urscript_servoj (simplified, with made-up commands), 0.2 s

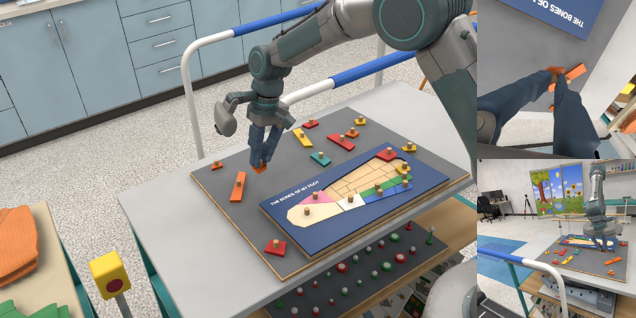R joints -9 33 90 17 56 -3, 616 150 884, 0 24 -97, -4 97 24, 11. Torso joints 54. Base. Camera -133 571 1508, 73 -36 -58, -51 -85 -11
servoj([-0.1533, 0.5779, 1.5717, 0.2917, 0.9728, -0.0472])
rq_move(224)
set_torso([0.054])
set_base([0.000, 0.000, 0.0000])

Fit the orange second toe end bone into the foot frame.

servoj([-0.0640, 0.5031, 1.6997, 0.2890, 0.9439, -0.1070])
rq_move(228)
